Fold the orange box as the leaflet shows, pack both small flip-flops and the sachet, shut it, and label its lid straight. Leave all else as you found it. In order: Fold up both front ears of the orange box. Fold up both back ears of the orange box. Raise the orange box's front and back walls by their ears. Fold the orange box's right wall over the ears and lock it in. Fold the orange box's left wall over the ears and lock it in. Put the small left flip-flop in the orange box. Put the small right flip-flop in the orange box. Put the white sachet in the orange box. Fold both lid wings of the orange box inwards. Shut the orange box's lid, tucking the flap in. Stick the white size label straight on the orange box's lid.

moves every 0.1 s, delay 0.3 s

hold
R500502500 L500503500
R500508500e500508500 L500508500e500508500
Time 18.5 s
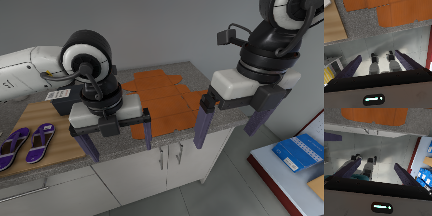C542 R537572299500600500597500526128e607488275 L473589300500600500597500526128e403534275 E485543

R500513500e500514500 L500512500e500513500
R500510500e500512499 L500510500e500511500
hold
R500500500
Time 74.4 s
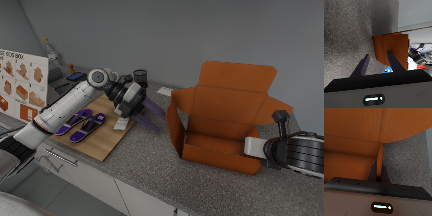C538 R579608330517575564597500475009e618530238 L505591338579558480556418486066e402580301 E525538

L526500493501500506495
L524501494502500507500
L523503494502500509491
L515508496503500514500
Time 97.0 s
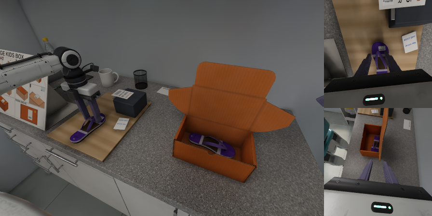C538 R598553317449583523542500591039e621521231 L424605362500600500594500467051e384542299 E525538

hold
L500500500500500500497
hold
L500500500500500500497
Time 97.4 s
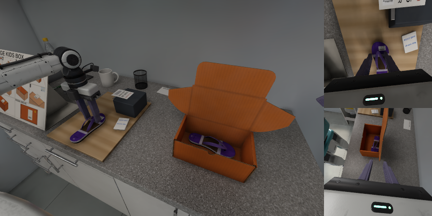C538 R598553317449583523542500591039e621521231 L424605362500600500594500467045e384542299 E525538

hold
L500500500500500500497
hold
L500500500500500500497
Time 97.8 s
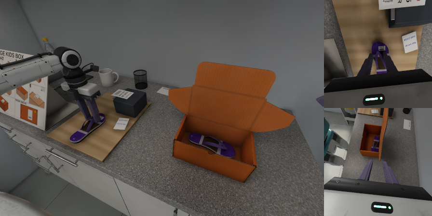C538 R598553317449583523542500591039e621521231 L424605362500600500594500467039e384542299 E525538

hold
L500500500500500500497
hold
L500500500500500500497
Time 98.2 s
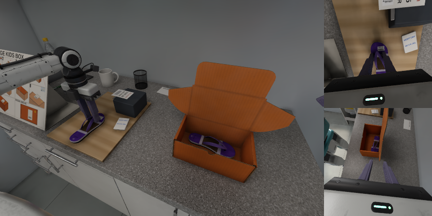C538 R598553317449583523542500591039e621521231 L424605362500600500594500467034e384542299 E525538

hold
L500496500
L500477500
Re500501500 L501456500500500500497e503489504
L503447499
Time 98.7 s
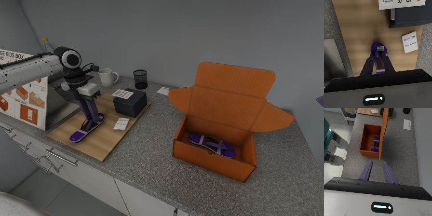C538 R598553317449583523542500591039e621521231 L424605362500600500594500467030e384542299 E525538

L507449497500498501500
L524463489499488501500
L542477482499478501497
L553488477499472501500
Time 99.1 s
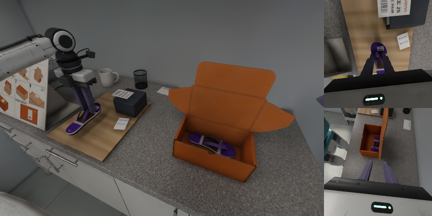C538 R598553317449583523542500591039e621521231 L425589362500600500594500467028e385538300 E525538

L558496474499470501500
L559500474499469501500e524493519
L560500474499469500500e528492520
L561499473499470500500e533486520
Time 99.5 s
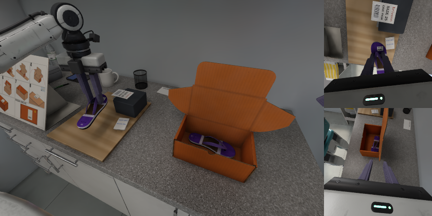C538 R598553317449583523542500591039e621521231 L441577355499600500600501495027e391536306 E525538

L561500473499470500497e536485519
L560499475499470500500
L560500475499471500500
L561501477499475500500
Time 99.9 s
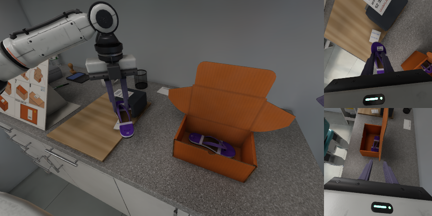C538 R598553317449583523542500591039e621521231 L468576343497600498592503540026e404532315 E525538

L562502478500479500500
L562502478500481500500e552482505
L562502479500481500500e554480500
L560501481500481499500e554487497
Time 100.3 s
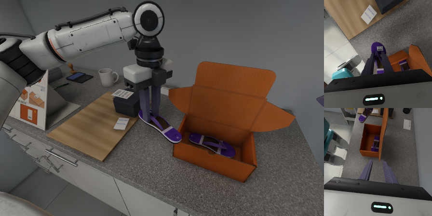C538 R598553317449583523542500591039e621521231 L494576333497600497567505574026e424527323 E525538

L554502482500483499500e549493494
L534501489500489499500
L514500496500495499500
L503499500
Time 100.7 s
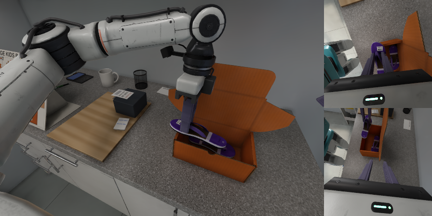C538 R598553317449583523542500591039e621521231 L521577323497600496543505590025e449521324 E525538

hold
R500500500 L500500501
hold
hold
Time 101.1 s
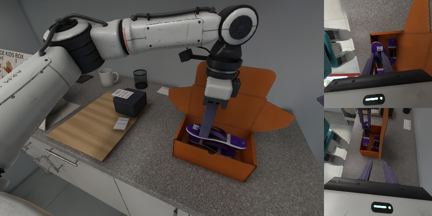C538 R598553317449583523542500591039e621521231 L531577320497600495533505594025e458520323 E525538

hold
L503519502500502500500
L505538503500503500500
L503544503
L501540502500501499500
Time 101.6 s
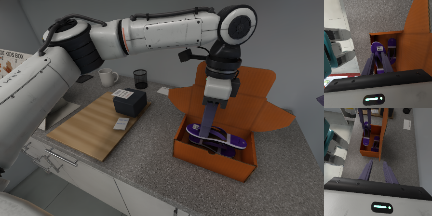C538 R598552317449583523542500591039e621521231 L531578320498600495533505594025e458520323 E525538

L501535501
L501530501
L500523501500500500500e500509501
L500517500e502503500
